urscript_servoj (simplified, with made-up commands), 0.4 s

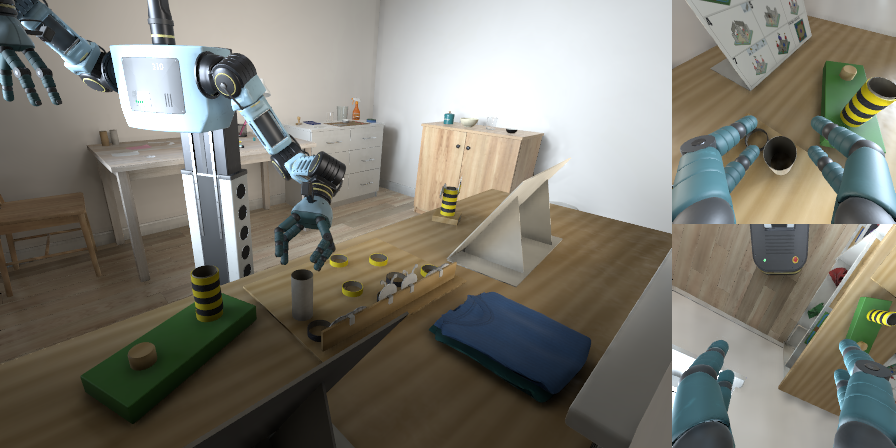R joints 130 1 -114 67 -45 88 146, 474 30 426, 0 0 -100, 0 100 0, 112, tips 19 -66 131, 19 66 131, -19 66 131, -19 -66 131. L joints -23 21 51 105 64 -61 49, 390 565 143, 79 3 -62, 5 -100 0, 55, tips 19 36 131, 19 -36 131, -19 -36 131, -19 35 131. Torso joints 740. Base. Camera 959 823 478, -88 -28 -39, -32 95 3
right: servoj([2.2713, 0.0182, -1.9962, 1.1744, -0.7774, 1.5382, 2.5563])
right: rq_move(0)
right: set_thumb([0.019, -0.066, 0.131])
right: set_index([0.019, 0.066, 0.131])
right: set_middle([-0.019, 0.066, 0.131])
right: set_ring([-0.019, -0.066, 0.131])
left: servoj([-0.4028, 0.3663, 0.8914, 1.8307, 1.1139, -1.0723, 0.8581])
left: rq_move(129)
left: set_thumb([0.019, 0.036, 0.131])
left: set_index([0.019, -0.036, 0.131])
left: set_middle([-0.019, -0.036, 0.131])
left: set_ring([-0.019, 0.035, 0.131])
set_torso([0.740])
set_base([0.000, 0.000, 0.0000])

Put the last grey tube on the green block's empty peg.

left: servoj([-0.4030, 0.3610, 0.8935, 1.8112, 1.1118, -1.0576, 0.8419])
left: rq_move(128)
left: set_ring([-0.019, 0.036, 0.131])
set_base([0.000, 0.000, 0.0001])
